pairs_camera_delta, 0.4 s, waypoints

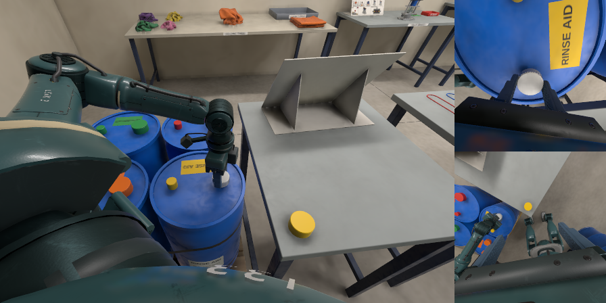R 212 -153 189, 0 72 69, 77 45 -46, 110. L -19 72 599, -1 72 69, 25 -67 70, 49. Base. Head 40 44. Camera 499, 0 -72 -69

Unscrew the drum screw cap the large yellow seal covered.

R: position x=+0 y=+0 z=+0 | L: position x=+1 y=+1 z=+0 rotation rx=+0.0 ry=+0.1 rz=+0.0 grip=+14 | base forward=+0 left=+0 turn_left=+0.0
